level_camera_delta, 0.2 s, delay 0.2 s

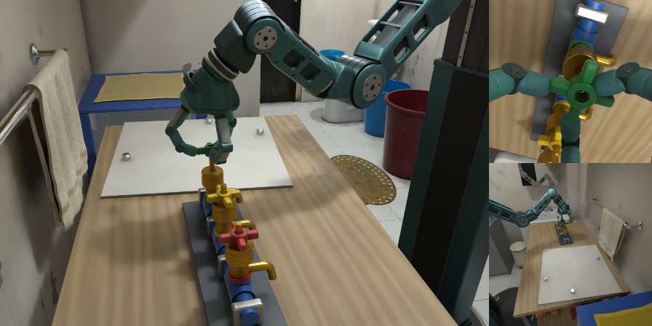R -64 355 707, -6 100 -1, 100 6 -3, 37, tips 0 -28 136, 25 14 136, -21 12 134. Base. Camera 504, 0 46 89, 100 0 0

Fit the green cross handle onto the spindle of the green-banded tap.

R500532500500500500485t500523484i470480471m525484482 B500500500
